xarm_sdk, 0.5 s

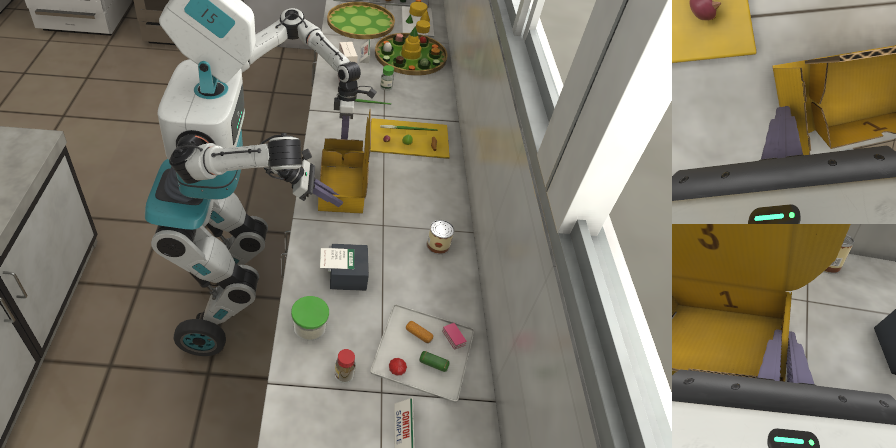R 475 -98 52, 80 2 -60, 2 -100 -1, 9. L 480 200 68, 0 -16 -99, 2 -99 16, 0. Base. Camera 478 -1505 1434, 0 69 -73, 100 6 5
right.set_servo_cartesian([475.2, -98.0, 51.9, -178.6, -53.4, -0.2])
right.set_gripper_position(59)
left.set_servo_cartesian([480.4, 199.5, 67.9, 170.8, 0.0, 0.9])
left.set_gripper_position(0)
base.move(0.0, 0.0, 0.0)

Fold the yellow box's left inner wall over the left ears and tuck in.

right.set_servo_cartesian([475.2, -97.1, 52.2, -177.7, -53.4, -0.9])
right.set_gripper_position(0)
left.set_servo_cartesian([481.2, 132.2, 94.2, 179.9, -0.1, 1.0])
